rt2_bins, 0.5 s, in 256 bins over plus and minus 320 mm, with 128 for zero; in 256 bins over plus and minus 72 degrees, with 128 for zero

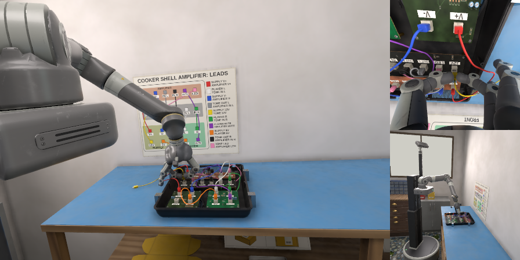R 601 84 58, 26 10 -96, -37 93 -1, 4, tips 0 -15 159, 30 95 176, 0 13 161, -30 95 177. Base. Camera -128 -424 437, 85 50 -19, 49 -87 -8

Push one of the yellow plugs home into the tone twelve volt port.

0 128 128 126 128 128 128 255 128 128 128 128 128 128 128 128 128 128 128 128 128 128 128
